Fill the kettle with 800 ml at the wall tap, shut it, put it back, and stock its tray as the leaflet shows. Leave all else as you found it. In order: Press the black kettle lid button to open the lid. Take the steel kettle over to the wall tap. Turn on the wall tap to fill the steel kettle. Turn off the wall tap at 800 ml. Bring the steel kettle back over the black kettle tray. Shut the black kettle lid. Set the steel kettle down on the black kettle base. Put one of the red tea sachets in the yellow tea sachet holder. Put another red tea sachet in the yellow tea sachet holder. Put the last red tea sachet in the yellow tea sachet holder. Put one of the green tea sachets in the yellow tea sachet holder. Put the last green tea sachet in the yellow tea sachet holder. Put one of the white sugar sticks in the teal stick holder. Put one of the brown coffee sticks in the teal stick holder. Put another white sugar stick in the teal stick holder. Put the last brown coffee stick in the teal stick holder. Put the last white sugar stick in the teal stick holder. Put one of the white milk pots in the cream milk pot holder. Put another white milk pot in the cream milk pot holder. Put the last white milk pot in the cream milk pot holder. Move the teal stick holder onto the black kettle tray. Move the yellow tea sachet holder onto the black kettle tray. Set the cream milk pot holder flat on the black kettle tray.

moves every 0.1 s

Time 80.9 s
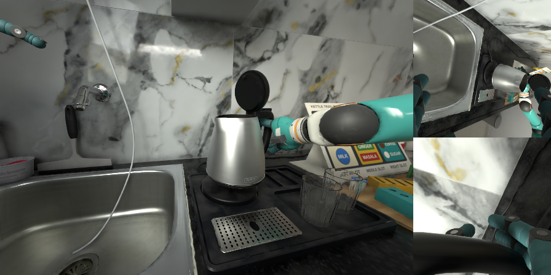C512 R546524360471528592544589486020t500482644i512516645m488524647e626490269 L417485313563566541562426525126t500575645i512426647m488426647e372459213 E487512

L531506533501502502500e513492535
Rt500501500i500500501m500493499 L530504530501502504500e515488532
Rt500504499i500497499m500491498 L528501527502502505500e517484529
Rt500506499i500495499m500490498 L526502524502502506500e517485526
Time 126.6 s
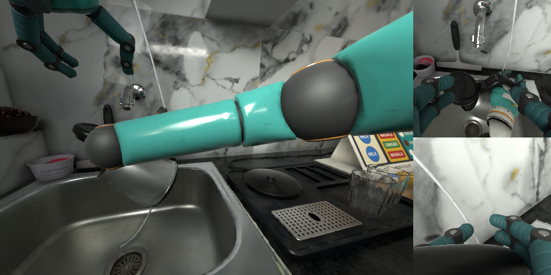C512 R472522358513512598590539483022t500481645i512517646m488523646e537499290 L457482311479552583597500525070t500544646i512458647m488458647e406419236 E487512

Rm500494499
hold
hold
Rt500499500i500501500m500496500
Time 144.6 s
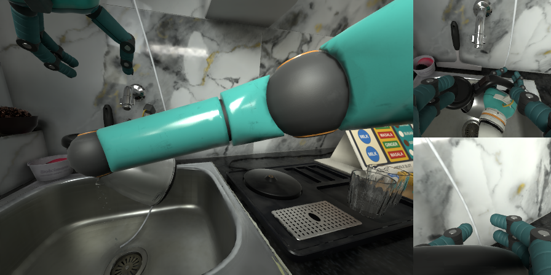C512 R469519356515502599595526485023t500479645i512518646m488521647e532497289 L457482311479552583597500525070t500544646i512458647m488458647e406419237 E487512

hold
hold
hold
hold
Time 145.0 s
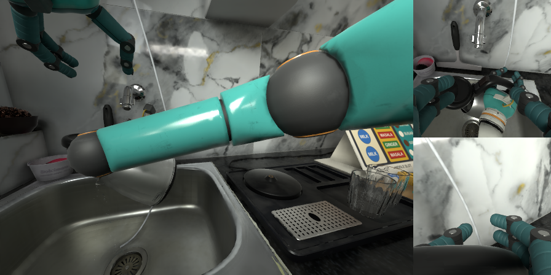C512 R469519356515502599595526485023t500479645i512518646m488521647e532497289 L457482311479552583597500525070t500544646i512458647m488458647e406419237 E487512

hold
hold
hold
hold
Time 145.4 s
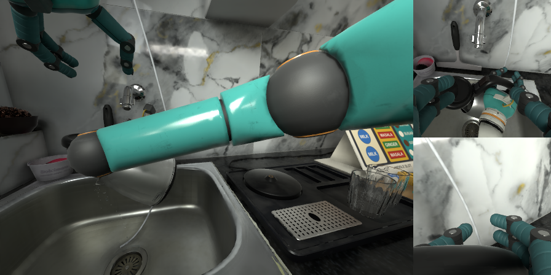C512 R469519356515502599595526485023t500479645i512518646m488521647e532497289 L457482311479552583597500525070t500544646i512458647m488458647e406419237 E487512

hold
hold
hold
hold
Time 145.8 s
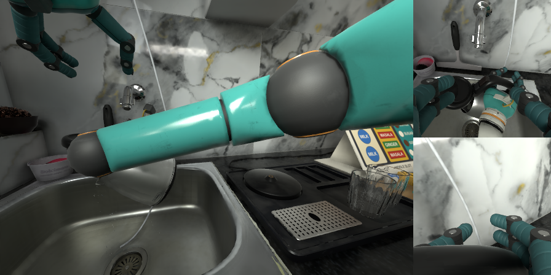C512 R469519356515502599595526485023t500479645i512518646m488521647e532497289 L457482311479552583597500525070t500544646i512458647m488458647e406419237 E487512

hold
hold
hold
hold
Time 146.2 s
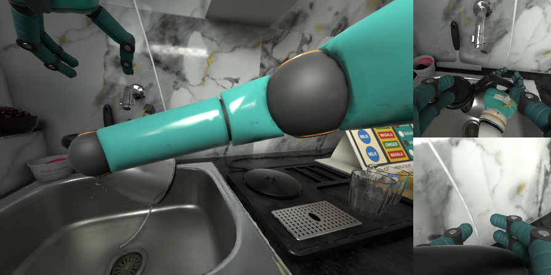C512 R469519356515502599595526485023t500479645i512518646m488521647e532497289 L457482311479552583597500525070t500544646i512458647m488458647e406419237 E487512

hold
hold
hold
hold
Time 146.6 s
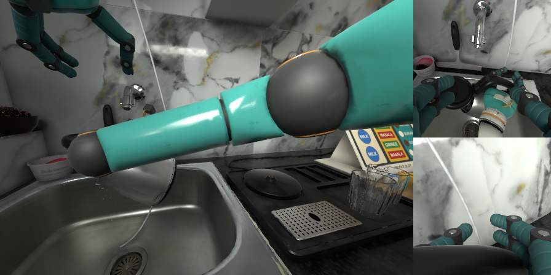C512 R469519356515502599595526485023t500479645i512518646m488521647e532497289 L457482311479552583597500525070t500544646i512458647m488458647e406420237 E487512

hold
hold
hold
hold
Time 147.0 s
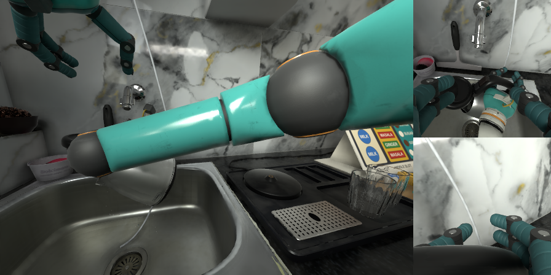C512 R469519356515502599595526485023t500479645i512518646m488521647e532497289 L457482311479552583597500525070t500544646i512458647m488458647e406419237 E487512

hold
hold
hold
hold
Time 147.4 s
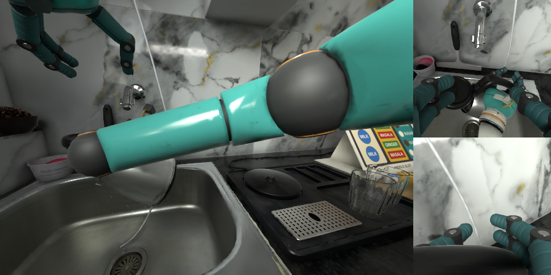C512 R469519356515502599595526485023t500479645i512518646m488521647e532497289 L457482311479552583597500525070t500544646i512458647m488458647e406420237 E487512

hold
hold
hold
hold
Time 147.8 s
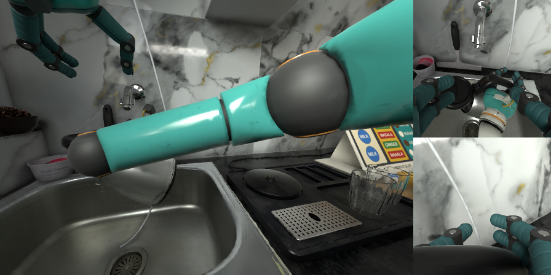C512 R469519356515502599595526485023t500479645i512518646m488521647e532497289 L457482311479552583597500525070t500544646i512458647m488458647e406420237 E487512

hold
hold
hold
hold
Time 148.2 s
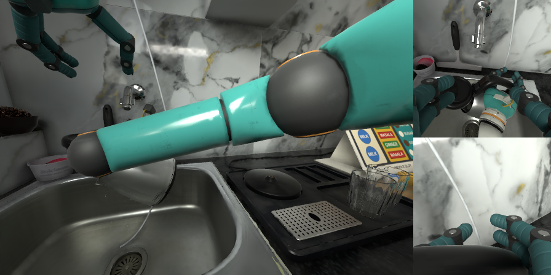C512 R469519356515502599595526485023t500479645i512518646m488521647e532497289 L457482311479552583597500525070t500544646i512458647m488458647e406420237 E487512

hold
hold
hold
hold
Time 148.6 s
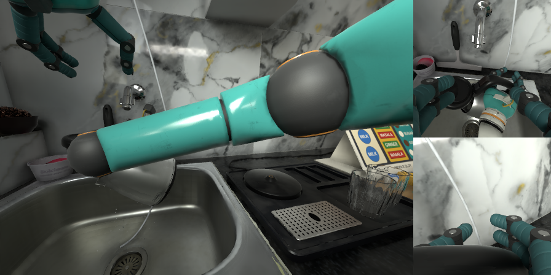C512 R469519356515502599595526485023t500479645i512518646m488521647e532497289 L457482311479552583597500525070t500544646i512458647m488458647e406420237 E487512

hold
hold
hold
hold
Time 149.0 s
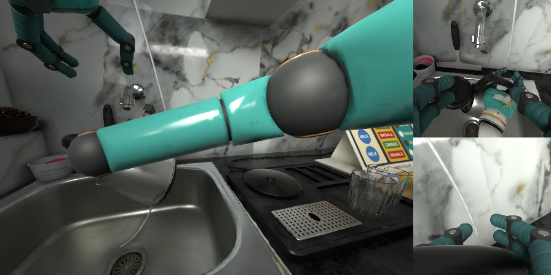C512 R469519356515502599595526485023t500479645i512518646m488521647e532497289 L457482311479552583597500525070t500544646i512458647m488458647e406420237 E487512

hold
hold
hold
R500496498497500502500
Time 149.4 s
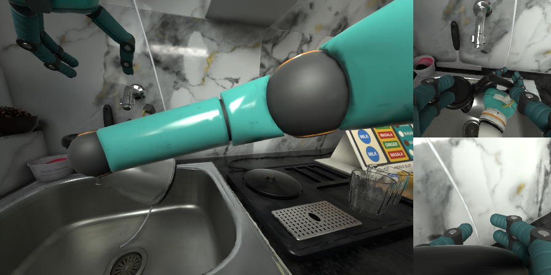C512 R469519356515502599595526485023t500479645i512518646m488521647e532497289 L457482311479552583597500525070t500544646i512458647m488458647e406420237 E487512

R499495498498500501500
R498495498498501501500
R498496498498501501500
R499496498498500501500
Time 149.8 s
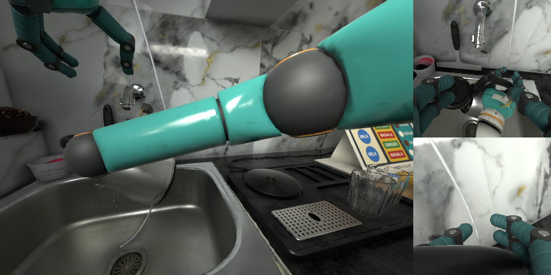C512 R468518356515501599596524485023t500479645i512518646m488521647e530497288 L457482311479552583597500525070t500544646i512458647m488458647e406419236 E487512

R500496499
R500497500497500502500
R500497499
hold
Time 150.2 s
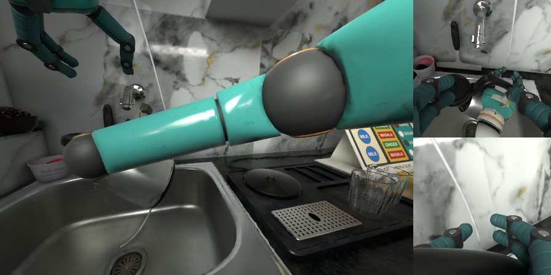C512 R468518356515500599596523485023t500479645i512518646m488521647e530497288 L457482311479552583597500525070t500544646i512458647m488458647e406419237 E487512

Rt500499500
hold
hold
hold
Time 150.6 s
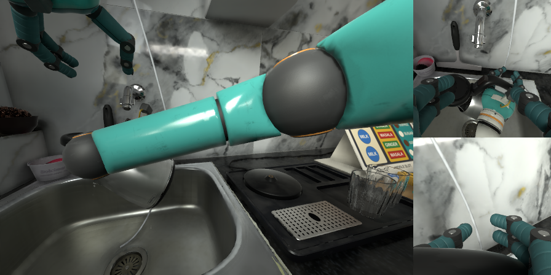C512 R468518356515500599596523485023t500479645i512518646m488520647e530497288 L457482311479552583597500525070t500544646i512458647m488458647e406420237 E487512

hold
hold
hold
hold
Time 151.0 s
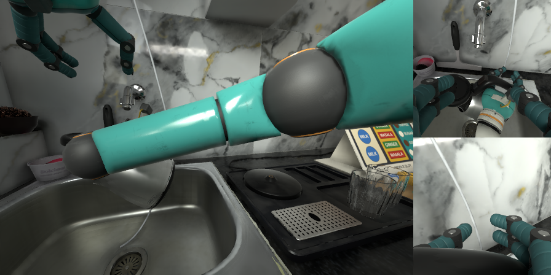C512 R468518356515500599596523485023t500479645i512518646m488520647e530497288 L457482311479552583597500525070t500544646i512458647m488458647e406420237 E487512

hold
hold
hold
hold
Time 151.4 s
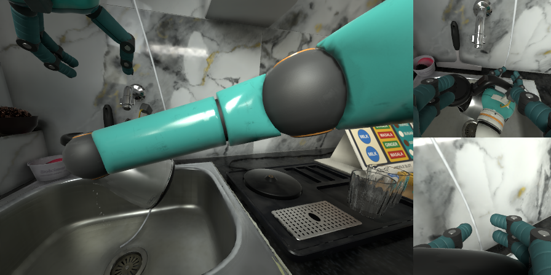C512 R468518356515500599596523485023t500479645i512518646m488520647e530497288 L457482311479552583597500525070t500544646i512458647m488458647e406420237 E487512

hold
hold
hold
hold
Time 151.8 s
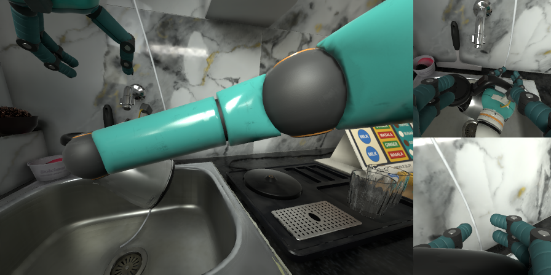C512 R468518356515500599596523485023t500479645i512518646m488520647e530497288 L457482311479552583597500525070t500544646i512458647m488458647e406420237 E487512

hold
hold
hold
hold
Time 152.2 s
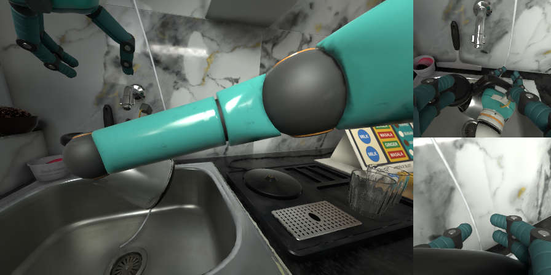C512 R468518356515500599596523485023t500479645i512518646m488520647e530497288 L457482311479552583597500525070t500544646i512458647m488458647e406420237 E487512

hold
hold
hold
hold
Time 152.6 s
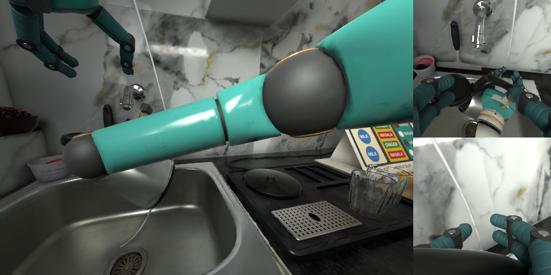C512 R468518356515500599596523485023t500479645i512518646m488520647e530497288 L457482311479552583597500525070t500544646i512458647m488458647e406420237 E487512

hold
hold
R500496500498500503500
R500496500500500504500
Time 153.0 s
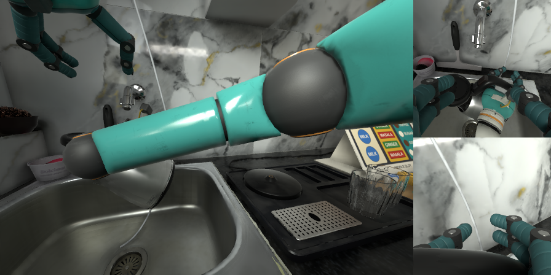C512 R468517356515499599596523486023t500479645i512518646m488520647e530497288 L457482311479552583597500525070t500544646i512458647m488458647e406420237 E487512

R500496500501500505500
R500495500502500505500
R500494500502500505500
R500495499502500505500
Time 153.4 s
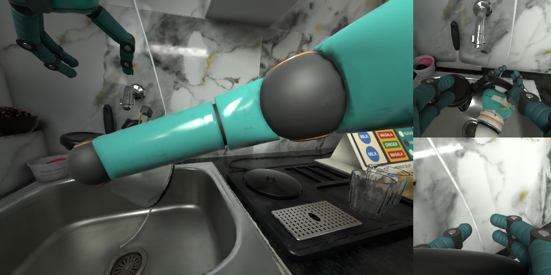C512 R468517356515492599595528488023t500479645i512518646m488520647e529498287 L457482311479552583597500525070t500544646i512458647m488458647e406420237 E487512

R500496499502500504500
R500496500500500504500
R500496500499500504500
hold
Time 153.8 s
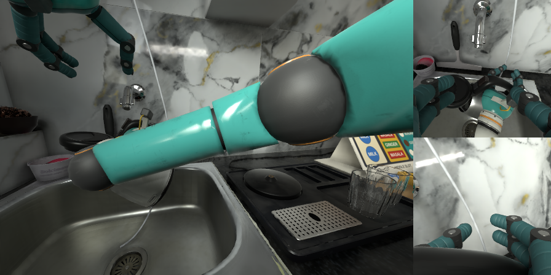C512 R468516356515487598595531489023t500479645i512518646m488520647e529499286 L457482311479552583597500525070t500544646i512458647m488458647e406419236 E487512

hold
hold
hold
hold
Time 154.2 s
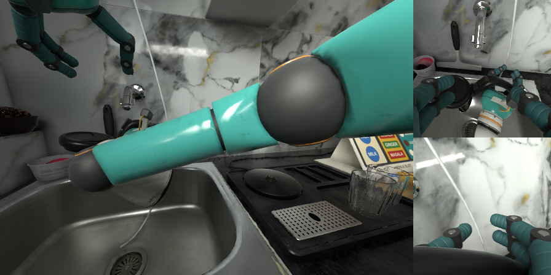C512 R468516356515487598595531489023t500479645i512518646m488520647e528499286 L457482311479552583597500525070t500544646i512458647m488458647e406419237 E487512

hold
hold
hold
hold
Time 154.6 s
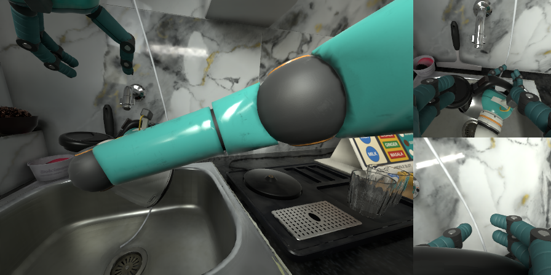C512 R468516356515487598595531489023t500479645i512518646m488520647e528499286 L457482311479552583597500525070t500544646i512458647m488458647e406420237 E487512

hold
hold
hold
hold
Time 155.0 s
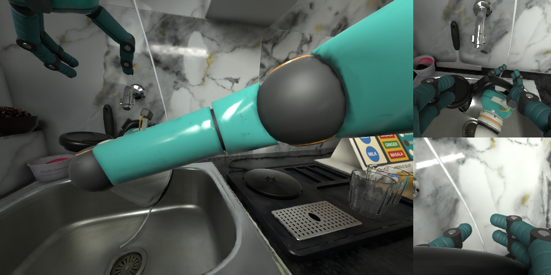C512 R468516356515487598595531489023t500479645i512518646m488520647e528499286 L457482311479552583597500525070t500544646i512458647m488458647e406420237 E487512

hold
hold
hold
hold
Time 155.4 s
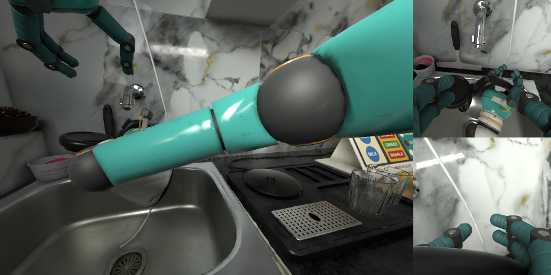C512 R468516356515487598595531489023t500479645i512518646m488520647e529499286 L457482311479552583597500525070t500544646i512458647m488458647e406420237 E487512

hold
hold
R500496499497500502500
R500495499498500501500
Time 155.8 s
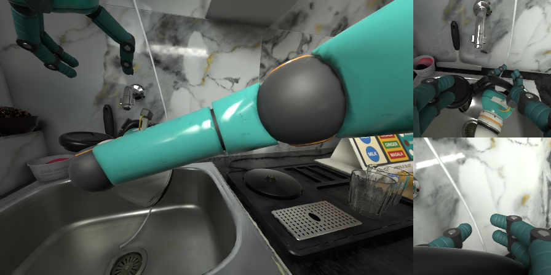C512 R468516356515487598595530490023t500479645i512518646m488520647e529499286 L457482311479552583597500525070t500544646i512458647m488458647e406419237 E487512

R500495500499500499500
R500495500499500499500
R500495500498500499500
R501495500498501500500
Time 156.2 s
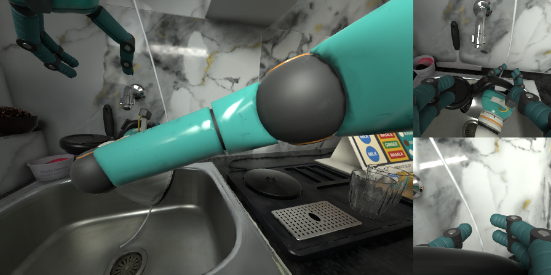C512 R468515356514483598596525490023t500479645i512518646m488520647e528498287 L457482311479552583597500525070t500544646i512458647m488458647e406419236 E487512

hold
R500497499497500502500
hold
hold
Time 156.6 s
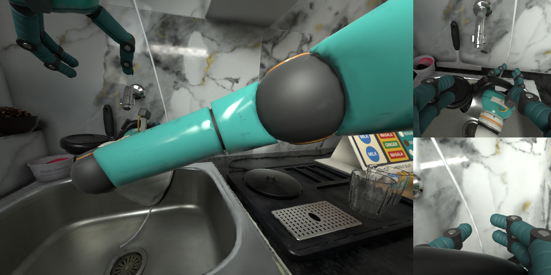C512 R468515356515483597597524490023t500479645i512518646m488520647e528498286 L457482311479552583597500525070t500544646i512458647m488458647e406419237 E487512

hold
hold
hold
hold
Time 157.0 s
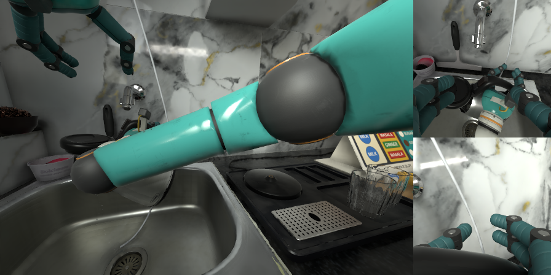C512 R468515356515483597596524490023t500479645i512518646m488520647e528498286 L457482311479552583597500525070t500544646i512458647m488458647e406420237 E487512

hold
hold
hold
hold
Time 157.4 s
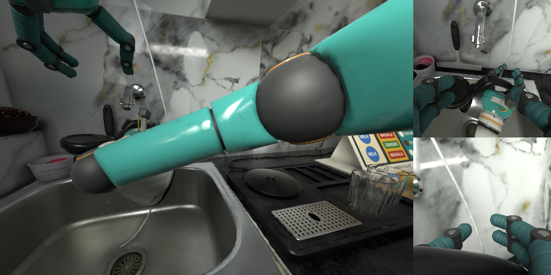C512 R468515356515483597596524490023t500479645i512518646m488520647e528498286 L457482311479552583597500525070t500544646i512458647m488458647e406420237 E487512

hold
hold
hold
hold
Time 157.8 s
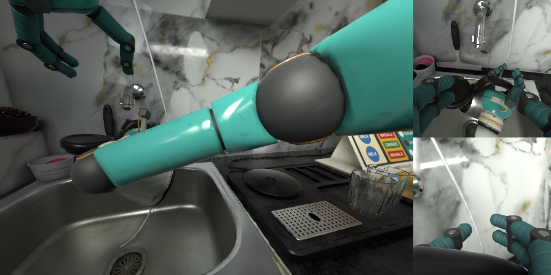C512 R468515356515483597596524490023t500479645i512518646m488520647e528498286 L457482311479552583597500525070t500544646i512458647m488458647e406420237 E487512

hold
hold
hold
hold
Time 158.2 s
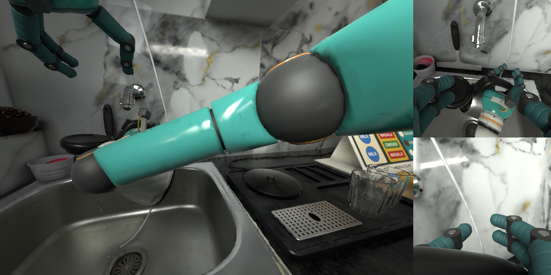C512 R468515356515483597596524490023t500479645i512518646m488520647e528498286 L457482311479552583597500525070t500544646i512458647m488458647e406420237 E487512

hold
hold
hold
hold
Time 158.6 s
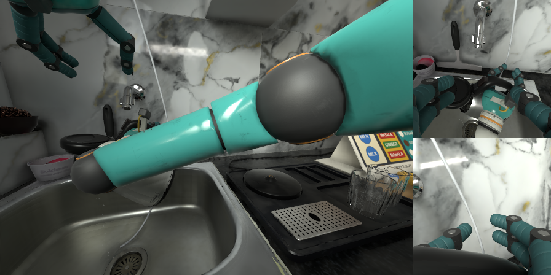C512 R468515356515483597596524490023t500479645i512518646m488520647e528498286 L457482311479552583597500525070t500544646i512458647m488458647e406420237 E487512

hold
hold
hold
hold
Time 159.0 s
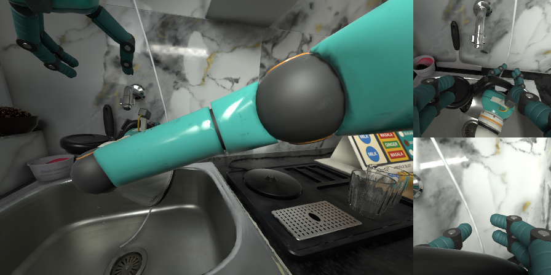C512 R468515356515483597596524490023t500479645i512518646m488520647e528498286 L457482311479552583597500525070t500544646i512458647m488458647e406420237 E487512

hold
R500496500498500502500
R500495500499500501500
R500494500500500500500
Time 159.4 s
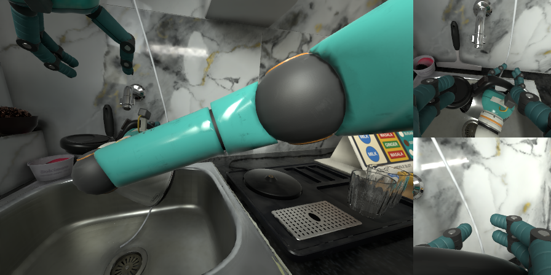C512 R468514356514481597597523490023t500479645i512518646m488520647e528498286 L457482311479552583597500525070t500544646i512458647m488458647e406419237 E487512

R500494500501500500500
R500494499501500500500
R500495499500500501500
hold
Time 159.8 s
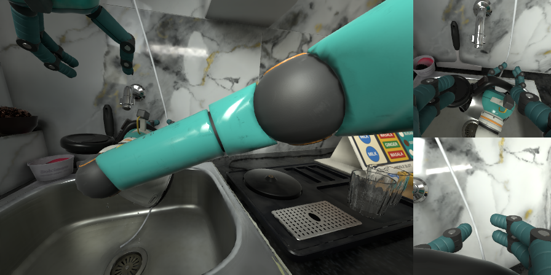C512 R468513356513475596597521492023t500479645i512518646m488520647e527499286 L457482311479552583597500525070t500544646i512458647m488458647e406419237 E487512

hold
Ri500501500
hold
hold
